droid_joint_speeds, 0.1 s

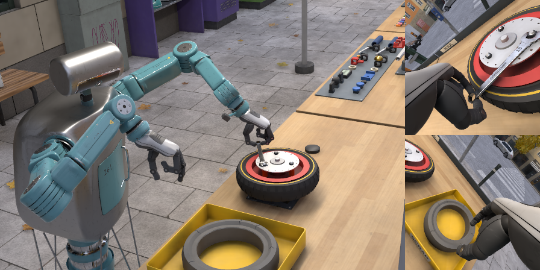R joints 123 64 -72 126 87 -97 61, 446 -259 272, 0 0 -100, 100 -1 0, 32, tips 16 15 124, 15 79 126, 6 44 74. L joints 128 46 -119 104 68 -62 75, 598 246 110, 0 0 -100, -99 -17 0, 7, tips 21 -29 109, 19 -57 107, 6 -45 63. Torso joints 220. Base. Camera 923 -1472 1020, -26 86 -44, 96 26 -8

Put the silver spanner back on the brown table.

[0.02, 0.02, 0.01, 0.03, 0.02, -0.01, 0.02, 0.67, 0.000, 0.000, 0.000, 0.000, 0.000, 0.000, 0.000, 0.000, 0.000, 0.05, 0.00, 0.01, 0.27, -0.10, -0.28, 0.47, 1.00, 0.000, 0.000, 0.000, 0.000, 0.000, 0.000, 0.000, 0.000, 0.000, 0.000, 0.000, 0.000, 0.00]
